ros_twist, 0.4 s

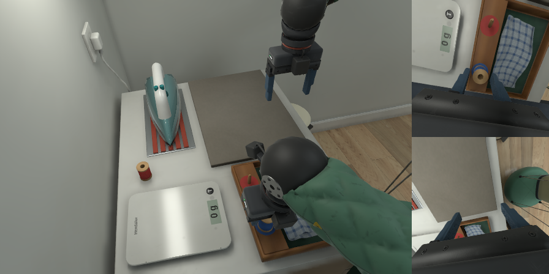R 588 -235 149, 0 0 -100, -100 -1 0, 90. L 731 44 69, 0 -20 -98, -100 0 0, 46. Base. Camera 867 286 566, -8 -70 -71, -98 18 -6

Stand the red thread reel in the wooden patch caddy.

right_twist: {linear: {x: -0.001, y: 0.001, z: 0.001}, angular: {x: 0.00, y: 0.00, z: 0.00}}
right_gripper: {position: 0.090}
left_twist: {linear: {x: 0.094, y: -0.078, z: 0.097}, angular: {x: 0.00, y: 0.00, z: 0.05}}
left_gripper: {position: 0.046}
cmd_vel: {linear: {x: 0.000, y: 0.000}, angular: {z: 0.000}}
